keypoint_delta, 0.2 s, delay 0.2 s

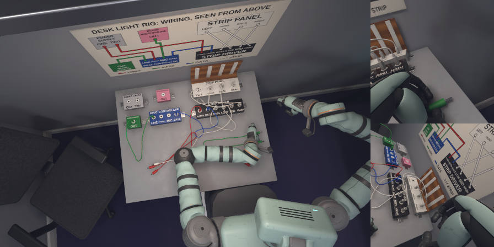R 376 895 212, 0 100 0, -69 0 72, 11, tips 15 23 91, 15 56 92, 5 37 62. L 339 1151 150, 48 87 13, 24 1 -97, 11, tips 15 -22 91, 14 -56 91, 6 -37 63. Base. Camera 1150, -2 99 17, 100 2 0

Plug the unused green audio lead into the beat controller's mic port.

R500500500504501497497501504t500500500i500500500m500500499 L500500500498500509502501492t500495500i501508500m500500499 B500500500
